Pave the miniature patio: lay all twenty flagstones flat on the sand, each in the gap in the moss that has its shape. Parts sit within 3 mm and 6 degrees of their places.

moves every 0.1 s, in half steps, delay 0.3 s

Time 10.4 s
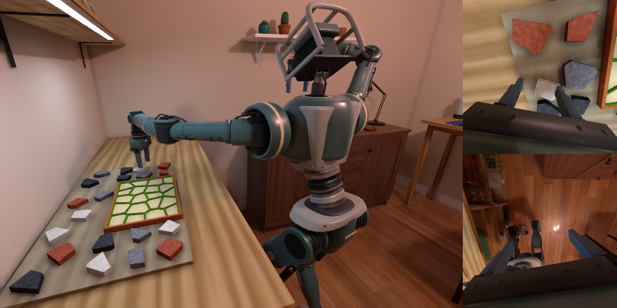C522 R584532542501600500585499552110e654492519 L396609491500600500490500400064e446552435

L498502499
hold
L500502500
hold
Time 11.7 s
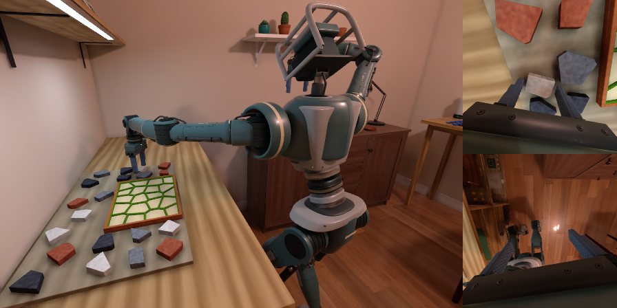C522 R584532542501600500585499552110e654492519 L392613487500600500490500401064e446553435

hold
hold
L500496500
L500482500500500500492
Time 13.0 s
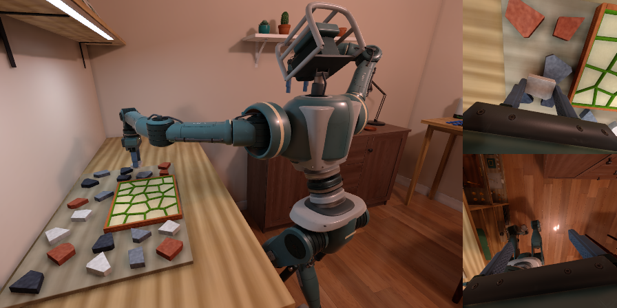C522 R584532542501600500585499552110e654492519 L394603479499600499522500402053e444550423

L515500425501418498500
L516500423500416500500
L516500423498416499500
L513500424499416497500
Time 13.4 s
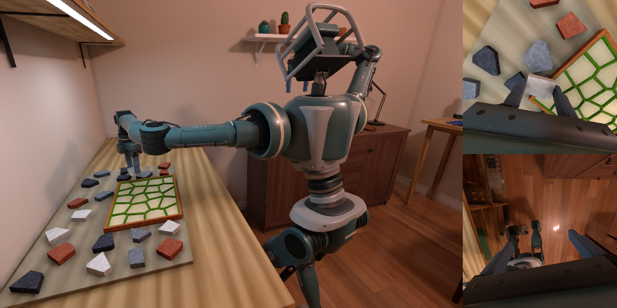C522 R584532542501600500585499552110e654492519 L397603460500600499580500440053e445550405

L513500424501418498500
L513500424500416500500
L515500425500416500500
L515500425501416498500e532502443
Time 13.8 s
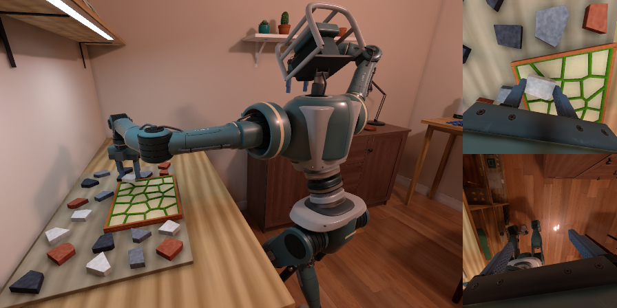C522 R584532542501600500585499552110e654492519 L401603443501600500600499499053e450550389

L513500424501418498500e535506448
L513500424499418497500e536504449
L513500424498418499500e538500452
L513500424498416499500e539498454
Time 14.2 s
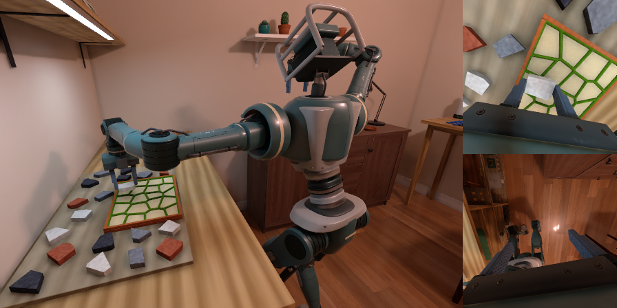C522 R584532542501600500585499552110e654493519 L404603426500600501581499559053e457549376

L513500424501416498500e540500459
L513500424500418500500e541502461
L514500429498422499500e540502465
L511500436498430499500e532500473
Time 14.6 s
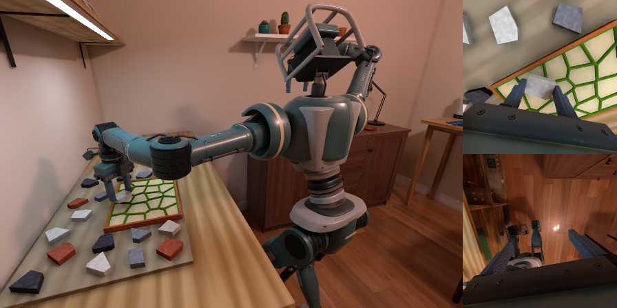C522 R584532542501600500585499553110e654493518 L407602409500600501530499595053e466550365

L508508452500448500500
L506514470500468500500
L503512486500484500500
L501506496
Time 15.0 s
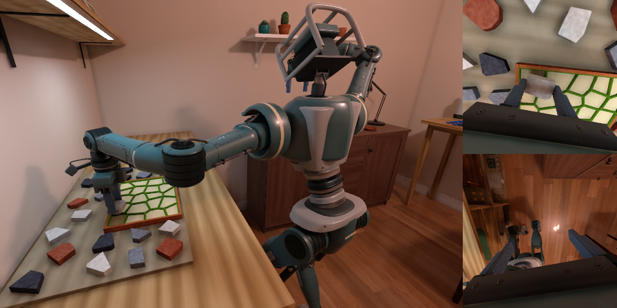C522 R584532542501600500585499552110e654493519 L410603394499600501475499597053e475550358

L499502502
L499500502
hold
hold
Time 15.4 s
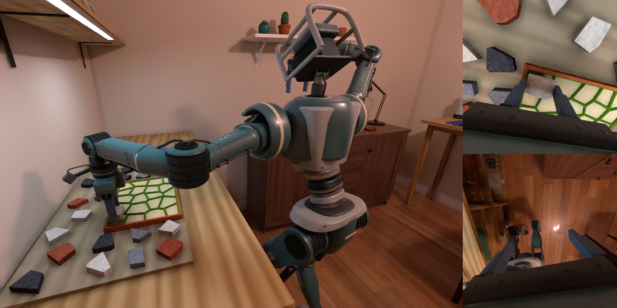C522 R584532542501600500585499552110e654493519 L410605391499600501465499594053e477550356

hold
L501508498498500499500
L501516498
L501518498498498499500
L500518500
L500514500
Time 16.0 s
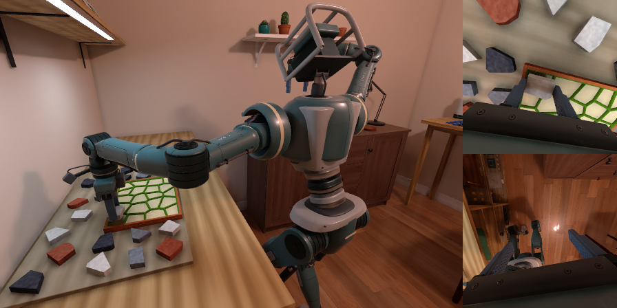C522 R584532542501600500585499552110e654493519 L410605391499600501465499594053e477550356

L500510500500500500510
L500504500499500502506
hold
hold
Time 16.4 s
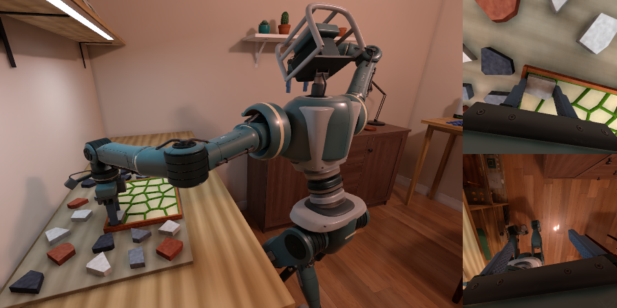C522 R584532542501600500585499552110e654493519 L410610391500600499465500594053e476550356

hold
hold
L500486500
L500470500500502500500
L490466503500504500500
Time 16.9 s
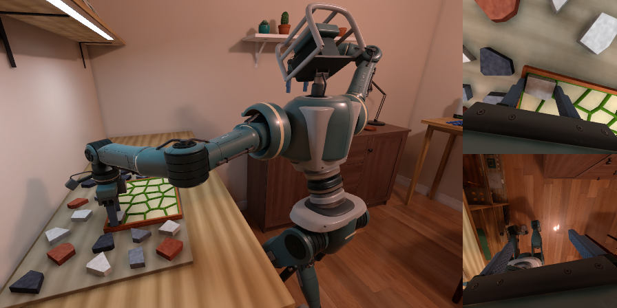C522 R584532542501600500585499552110e654493519 L410610391499600499465501594059e477549356

L475472506501508498497
L453484514501514498500
L432494519500520500500
L418498523499526502500
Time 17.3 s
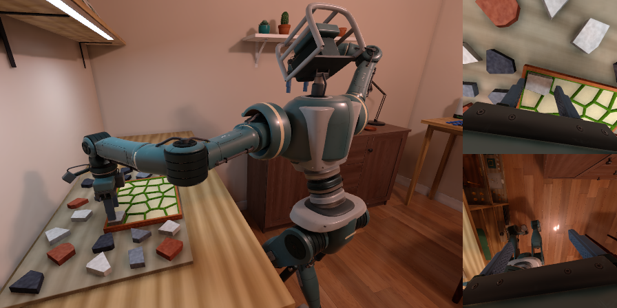C522 R584532542501600500585499552110e654493519 L409604391499600499467500594059e476549356

L414502523501528503500
L416510522502526501500
L423518520500522500500
L444522517499516502500
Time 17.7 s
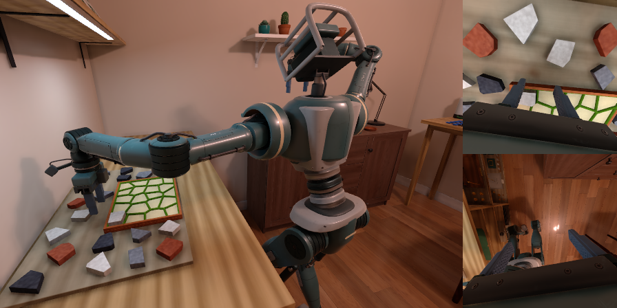C522 R584532542501600500585499552110e654493519 L396603395500600500480500598056e465549366

L465522509499510502500
L484516503499506502500
L496510501
hold
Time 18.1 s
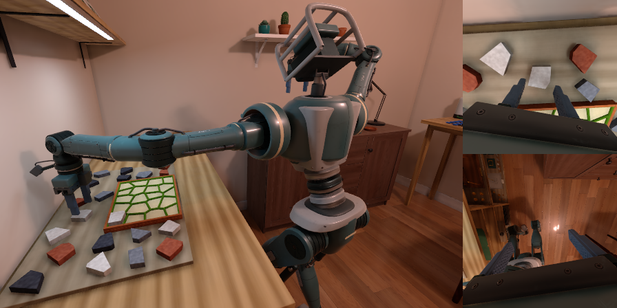C522 R584532542501600500585499552110e654493518 L380607400500600501497499600056e453550382

hold
hold
hold
hold
L501508498498500499500
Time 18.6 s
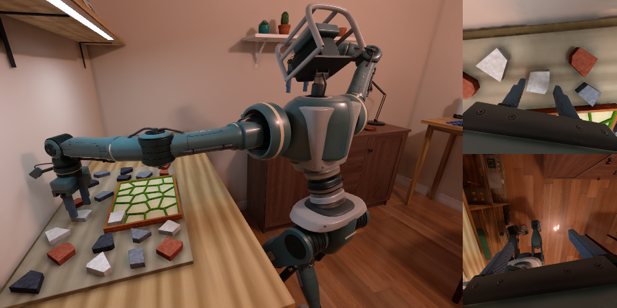C522 R584532542501600500585499552110e654493519 L378609400500600500499500600056e452550385

L503516497
L503520499498500499500
L501518498
L500512500
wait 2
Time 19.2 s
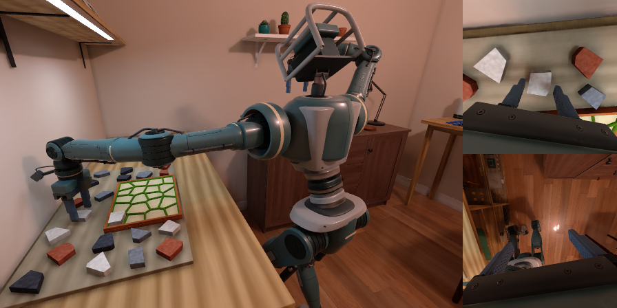C522 R584532542501600500585499552110e654493519 L379612399500600499499501600056e452551385

L500500500500500500492
hold
L500500500500500500492
L500500500500500500492
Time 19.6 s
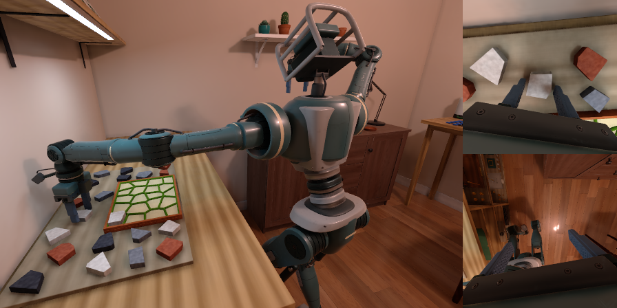C522 R584532542501600500585499552110e654493519 L379613399500600499499501600056e452551385

hold
hold
L500496500500500500492
L500482500
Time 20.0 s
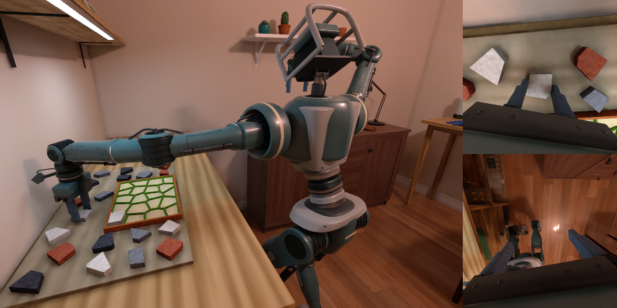C522 R584532542501600500585499552110e654493519 L379613399500600499499501600046e452551385

L502468501
L508458507
L518456517
L538466532
L556478547500498500500
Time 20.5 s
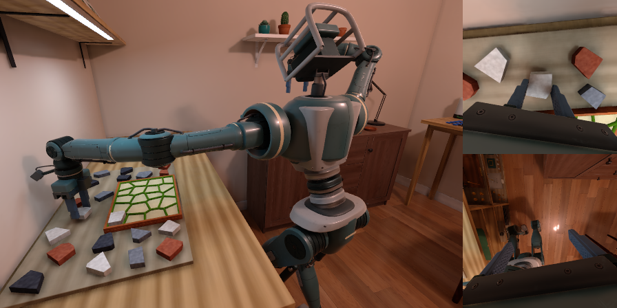C522 R584532542501600500585499552110e654493519 L379611399500600499499501600045e452551385

L563490556501496498500
L567498559503496499500e519502470
L567502559e515504475
L560502552501498498500e510502484
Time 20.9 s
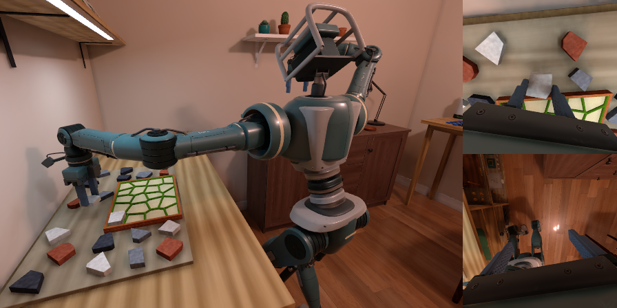C522 R584532542501600500585499552110e654493518 L386602406499600499498501600045e456549378

L544508538501498498500e503500492
L526514524e501500496
L513512511e499500497
L503508503e498500499
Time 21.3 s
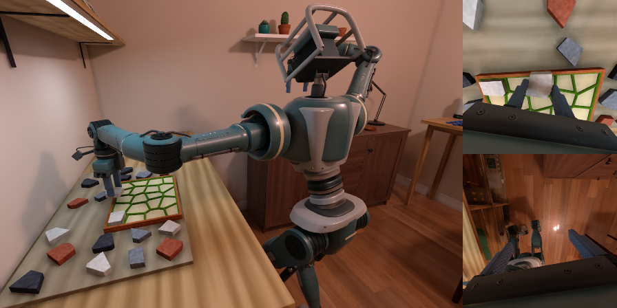C522 R584532542501600500585499552110e654493518 L398602417499600500497500600045e460550373

Le500500500
L500500500
hold
hold
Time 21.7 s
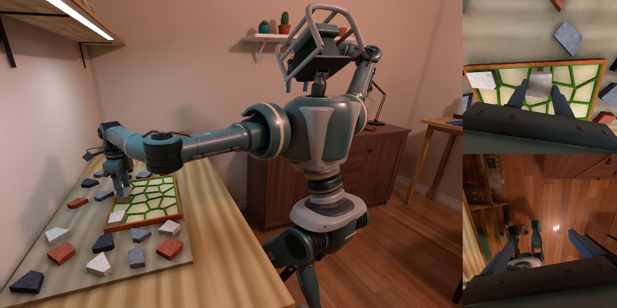C522 R584532542501600500585499553110e654493518 L404604422500600500496500600045e460550372

hold
L498508499500498500500
L497518501500496500500
L499522502
L500520500
L500514500
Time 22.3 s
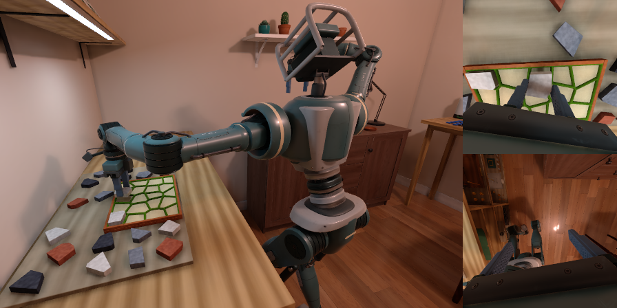C522 R584532542501600500585499552110e654493519 L403605422500600500495500600045e460550372

L500510500500500500510
L500504500500500500507
hold
hold
